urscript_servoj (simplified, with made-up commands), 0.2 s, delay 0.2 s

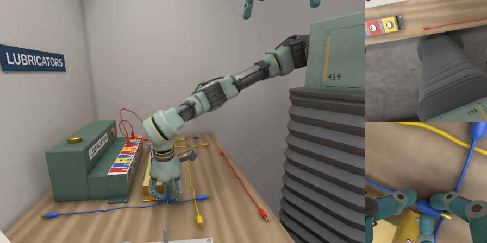R joints 64 17 -74 56 100 -119 17, 574 -203 17, -13 -22 -97, 48 84 -26, 20, tips 0 -22 147, 10 8 145, -16 10 144. L joints 130 8 -85 85 -97 129 -53, 381 -22 519, 0 0 -100, 0 -100 0, 142, tips 0 82 147, 71 -41 147, -71 -41 147. Torso joints 477. Base. Camera 761 344 384, -39 -89 -23, -91 41 -3
right: servoj([1.1229, 0.2964, -1.2921, 0.9849, 1.7415, -2.0753, 0.3053])
right: rq_move(220)
right: set_thumb([0.000, -0.022, 0.147])
right: set_index([0.010, 0.008, 0.145])
right: set_middle([-0.016, 0.010, 0.144])
left: servoj([2.2622, 0.1473, -1.4778, 1.4822, -1.6989, 2.2480, -0.9307])
left: rq_move(0)
left: set_thumb([0.000, 0.082, 0.147])
left: set_index([0.071, -0.041, 0.147])
left: set_middle([-0.071, -0.041, 0.147])
set_torso([0.477])
set_base([0.000, 0.000, 0.0000])

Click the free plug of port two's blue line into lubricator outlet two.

right: servoj([1.1233, 0.2950, -1.2918, 0.9790, 1.7385, -2.0733, 0.3016])
right: rq_move(230)
right: set_index([0.015, 0.006, 0.148])
right: set_middle([-0.004, 0.005, 0.145])
left: servoj([2.2620, 0.1464, -1.4782, 1.4812, -1.6991, 2.2481, -0.9312])
set_base([0.000, 0.000, 0.0005])
